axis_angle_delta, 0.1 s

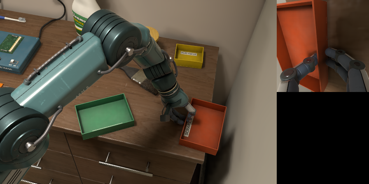R 503 -347 24, 4 -45 -89, -8 89 -45, 6, tips 0 -10 122, 10 10 123, -10 10 123. Camera -27 -422 802, 57 25 -78, 41 -91 1

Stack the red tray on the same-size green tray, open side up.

position: 0.0 0.0 -0.2; gripper: 0.0; thumb: 0.0 0.4 0.0; index: 0.0 -0.5 0.0; middle: 0.0 -0.5 0.0
